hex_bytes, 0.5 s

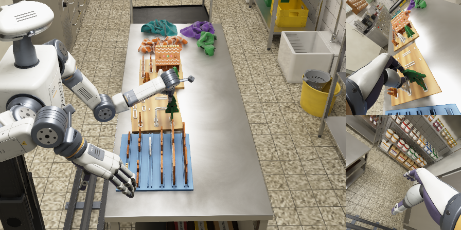R -154 760 746, 0 100 0, 100 0 1, 96, tips 15 -12 123, 21 106 124, 4 106 125, -13 107 122, -28 104 102. L -8 1181 1754, 1 100 8, 20 7 -98, 0, tips 15 -36 124, 17 -54 126, 6 -46 63, -10 -43 56, -21 -40 52. Base. Camera 2189, 0 59 81, 100 -1 0

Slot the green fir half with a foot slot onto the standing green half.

8008008008008008000008008008008008008008008008008008008008008008007F880C86C800800800FF9800800800800800800800800800800800800800800800800800800
